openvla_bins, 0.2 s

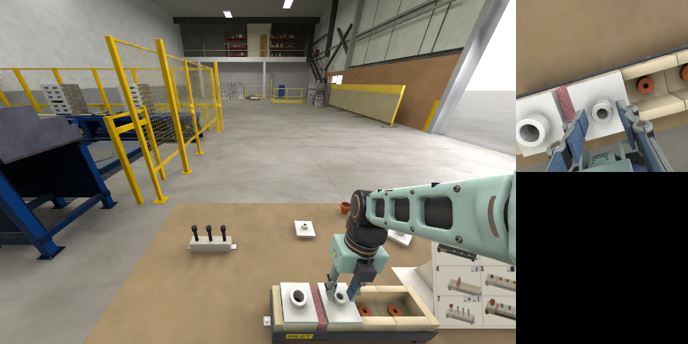R 221 319 458, 0 89 46, 100 1 -2, 45. Base. Camera 654, 0 -89 -46

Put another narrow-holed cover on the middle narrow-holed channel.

129 108 144 128 129 128 106 128 128 128
